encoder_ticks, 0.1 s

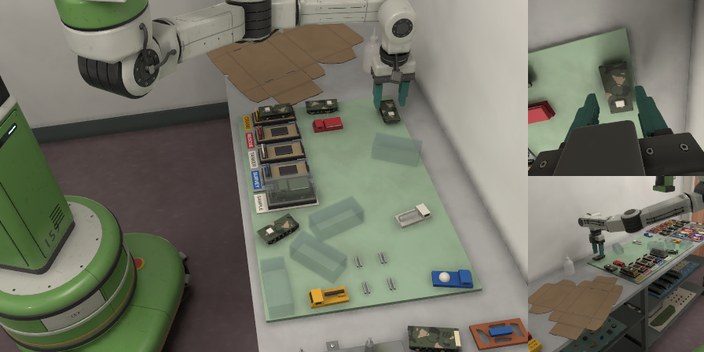R joints -74 75 85 55 -75 -85 -89, 781 413 56, 0 -1 -100, 95 31 -1, 52. Torso joints 313. Base. Camera 802 -723 935, -22 67 -71, 97 23 -8
1203,2896,3017,2676,1196,1076,1038,52,313,0,0,2048

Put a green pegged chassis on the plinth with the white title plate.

1204,2894,3018,2675,1203,1082,1027,52,313,0,0,2048
